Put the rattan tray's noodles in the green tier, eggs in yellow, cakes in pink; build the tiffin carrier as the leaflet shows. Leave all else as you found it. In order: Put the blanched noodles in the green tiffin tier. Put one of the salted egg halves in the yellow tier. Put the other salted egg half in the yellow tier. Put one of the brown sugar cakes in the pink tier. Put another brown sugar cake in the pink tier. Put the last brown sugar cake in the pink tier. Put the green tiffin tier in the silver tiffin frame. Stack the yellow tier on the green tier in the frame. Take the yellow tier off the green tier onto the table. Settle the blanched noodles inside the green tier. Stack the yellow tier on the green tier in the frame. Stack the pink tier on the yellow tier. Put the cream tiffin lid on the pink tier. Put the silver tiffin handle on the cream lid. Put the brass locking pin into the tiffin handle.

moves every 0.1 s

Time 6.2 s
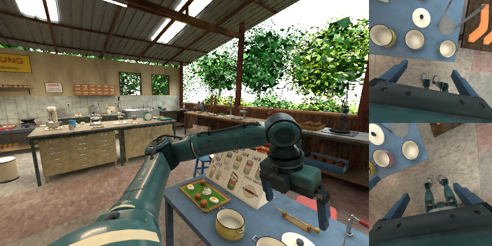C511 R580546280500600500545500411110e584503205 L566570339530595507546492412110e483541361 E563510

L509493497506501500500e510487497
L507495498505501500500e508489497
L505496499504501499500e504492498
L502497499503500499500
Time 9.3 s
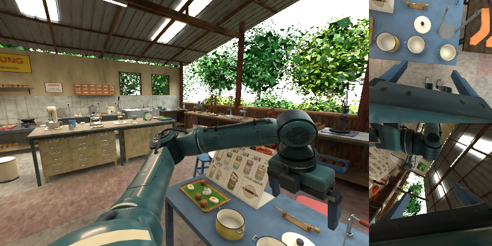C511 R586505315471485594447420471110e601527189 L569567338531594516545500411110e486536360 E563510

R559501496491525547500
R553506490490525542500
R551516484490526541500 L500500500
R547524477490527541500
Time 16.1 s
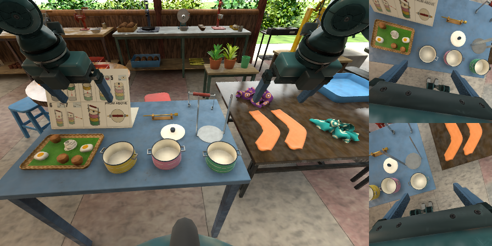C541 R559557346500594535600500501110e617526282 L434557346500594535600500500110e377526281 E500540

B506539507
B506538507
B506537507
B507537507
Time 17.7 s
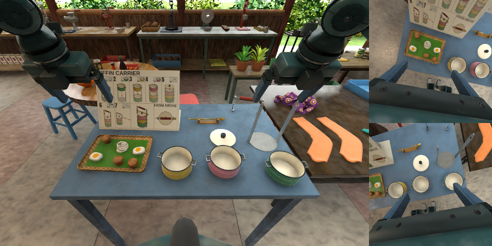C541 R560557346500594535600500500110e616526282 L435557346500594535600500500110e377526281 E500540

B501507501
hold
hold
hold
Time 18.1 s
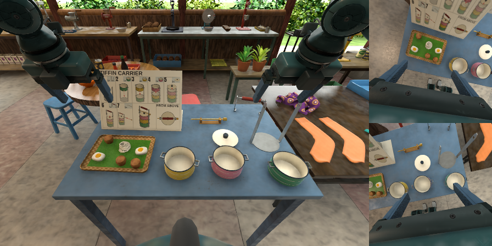C541 R560557346500594535600500500110e617526282 L434557346500594535600500500110e377526281 E500540

R495509503499500500475 L498507500499504501460
R489519507497501500500 L494515501498508501460
R484529511495502500500 L491523501497512502460
R480536513494502500500 L490528501497515502461
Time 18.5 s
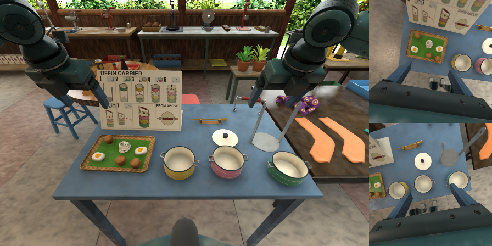C541 R556565349500595531600500499091e614528287 L432563346501595532599502490088e376529280 E500540

R478541513493501500500 L490531501496517503500
R477542514493501501500 L489531502496518503500
R477542515494502501500e477511523 L489531502496518503500
R477542514494502500500 L489532501496517503500
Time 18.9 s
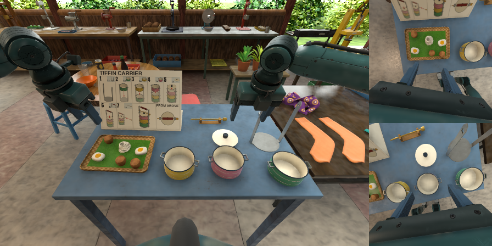C541 R546582355500598521600500497085e605533297 L428576347505597525593505464058e374534278 E500540

R477541514493502500500 L489532500496517503500
R477541514493502500500 L489531501496517503500e498507498
R477542514494502501500 L489531501496518503500e499505499
R477541514494502501500 L488531501496518503500
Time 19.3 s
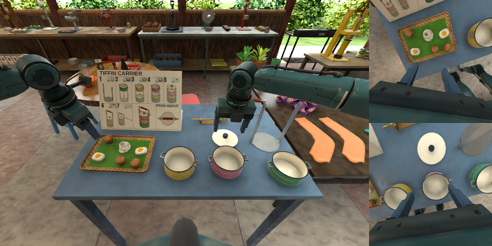C541 R535601361500599510600500494085e592540306 L423590347506598518580506440058e373538277 E500540

R478540514494502500500 L488531501496517503500
R479536513495501500500 L489531501496517502500
R484529510496501500500 L489531501496518503500
R490519507497501501500 L488531501496518503500
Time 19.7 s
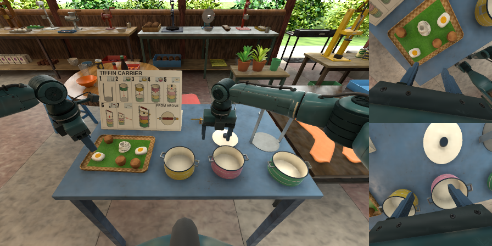C541 R527616366501600501600500491085e578549312 L418604348505599510561505421058e374542279 E500540

R495509504 L488531500496517503500
R498503501500500500500 L488530500496517503500
L489529501497517503500
L489528501497516503500e505504507
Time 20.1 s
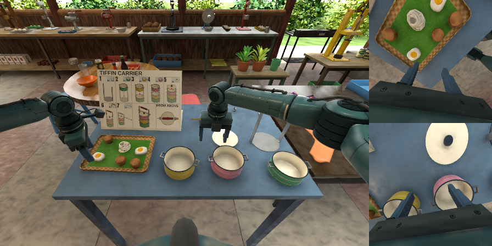C541 R525618367500600500600500491085e575551313 L413617348502600503539502408058e376546281 E500540

L491522501497512502500e505502507
L494514502498508501500e504504505
L497508500499504501500
hold
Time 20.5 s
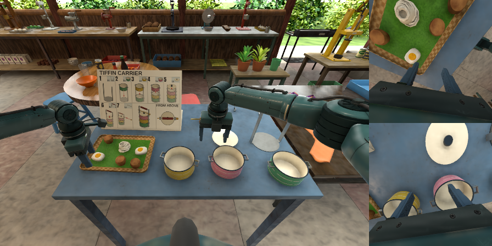C541 R525618367500600500600500491085e575551313 L410624348500600500526500403058e377548284 E500540

hold
hold
B501501503
B504504514
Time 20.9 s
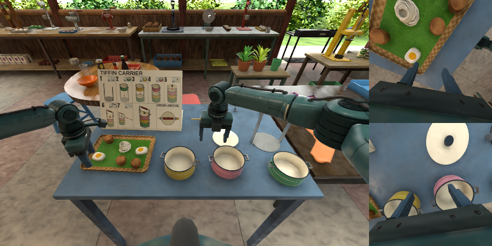C541 R525618367500600500600500491085e576551312 L410624349500600500526500403058e377548284 E500540

B508508528
B512511542
B515515554
B517517564
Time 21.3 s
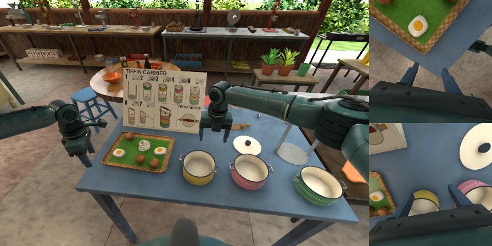C541 R525618367500600500600500491085e578551310 L410624348500600500526500403058e379547286 E500540

B518519570
B519520573
B519520572
B518519569
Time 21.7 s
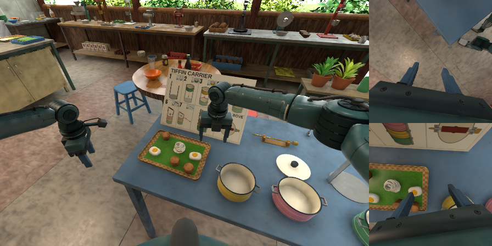C541 R525618367500600500600500491085e579551309 L411624348500600500526500403058e380547286 E500540

B517517562
B514514553
B511511541
B507507528
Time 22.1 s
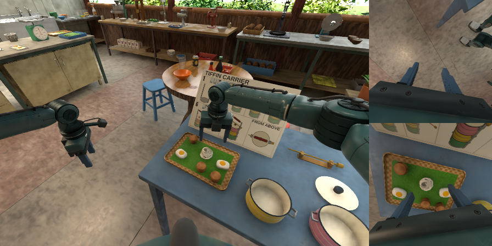C541 R525618367500600500600500491085e577551311 L411624348500600500526500403058e379547284 E500540

B503503513
hold
hold
L500500500
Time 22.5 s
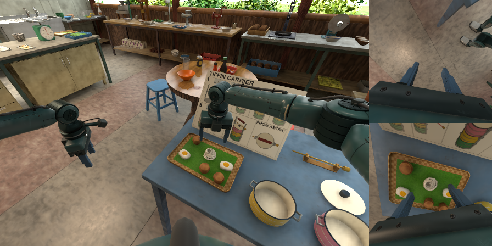C541 R525618367500600500600500491085e575551313 L410624349500600500526500403058e377548284 E500540

hold
hold
hold
R499510498
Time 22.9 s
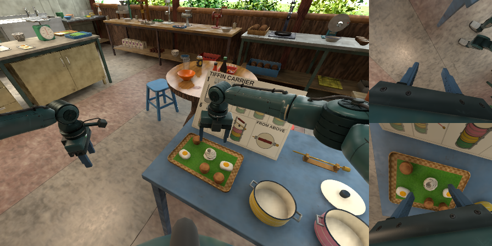C541 R525619367500600500600500491085e575551313 L410624349500600500526500403058e377548284 E500540

R498522496
R498534495
R498539495
R498536496
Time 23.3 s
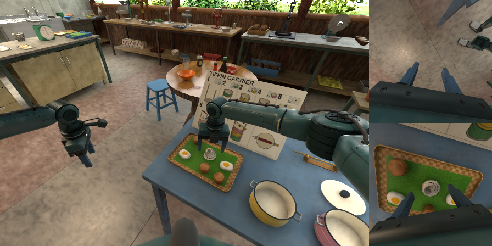C541 R524633365500600500600500491085e574558312 L410624348500600500526500403058e377548284 E500540

R499527498
R500519500
R501514500
R500507500
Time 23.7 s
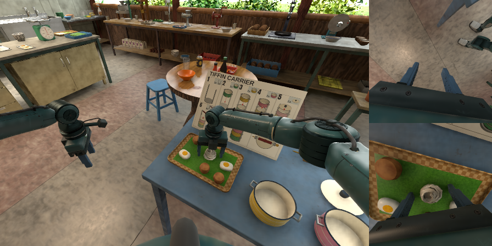C541 R524640366500600500600500491084e572563312 L410624349500600500526500403058e377548284 E500540

hold
hold
R500502500
R500500500500500500464
R500499500
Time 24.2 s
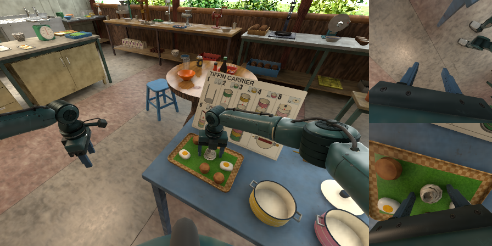C541 R524640365500600500600500491074e572563311 L410624348500600500526500403058e377548284 E500540

hold
hold
hold
hold
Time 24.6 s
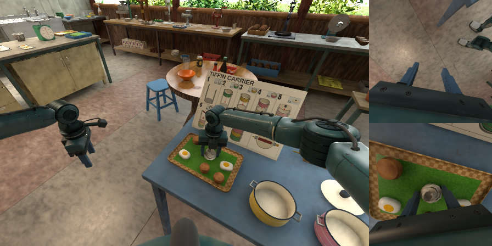C541 R524639365500600500600500491054e572562311 L410624349500600500526500403058e377548284 E500540

R501499499e500496502
R501489499
R502477499500500500494
R509469489500498500500
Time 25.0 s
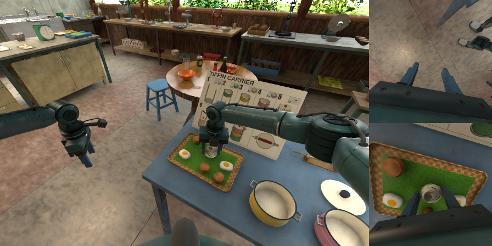C541 R525633364500600500600500491054e574559312 L410624348500600500526500403058e377548284 E500540

R518468477500496500500
R527474467499494500500
R532480461499494500500e547485480
R534484458499493500500e546485476
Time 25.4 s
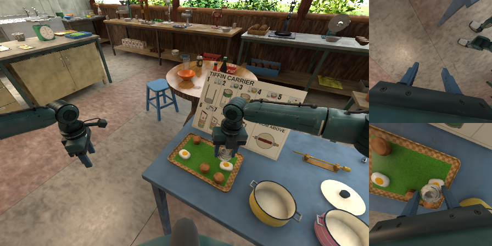C541 R537623350500600501600500500054e592552306 L410624348500600500526500403058e377548284 E500540

R534485457499493500500
R534485458499493500500
R534485458499493500500
R534485459499493500500
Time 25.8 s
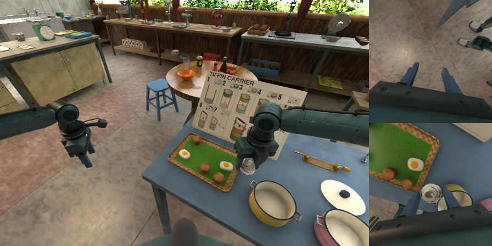C541 R550617334500600501600500509054e611548292 L410625348500600500526500403058e377548284 E500540

R532486462499494500500
R525489470499495500500
R517492479500496500500
R509495489
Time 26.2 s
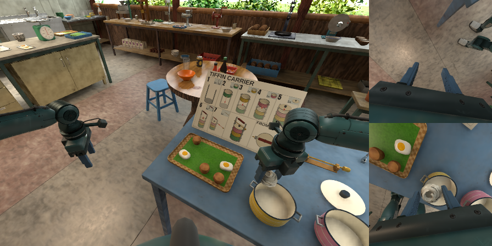C541 R561612320500600501599500517054e621545278 L410624348500600500526500403058e377548284 E500540

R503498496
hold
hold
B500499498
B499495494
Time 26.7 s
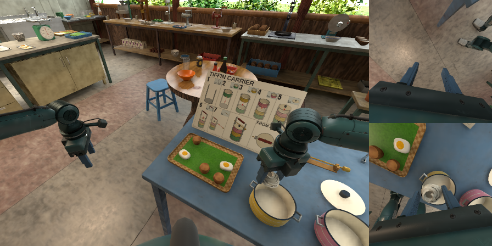C541 R561612320500600500599500517054e622545277 L411625348500600500526500403058e377548284 E500540

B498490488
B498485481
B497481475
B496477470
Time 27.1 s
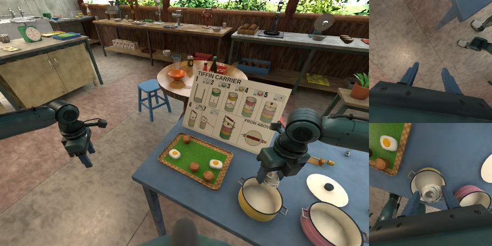C541 R561612320500600500599500517054e622545277 L411625348500600500526500403058e377548284 E500540

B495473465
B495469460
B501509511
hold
